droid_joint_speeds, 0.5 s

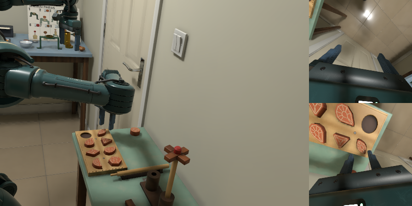R joints 84 47 -97 103 -96 80 -130, 453 -205 861, 0 0 -100, -11 99 0, 42. L joints 114 32 -98 81 -71 98 -131, 512 165 1094, 0 0 -100, 0 100 0, 110. Torso joints 373. Base. Camera -249 -979 1465, 72 56 -42, 66 -74 15

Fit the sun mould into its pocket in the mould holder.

[-0.02, -0.29, 0.10, -1.00, 0.11, 0.03, 0.42, 0.47, 0.00, 0.00, 0.00, 0.00, 0.00, 0.00, 0.00, 0.00, 0.000, 0.000, 0.000, 0.000]
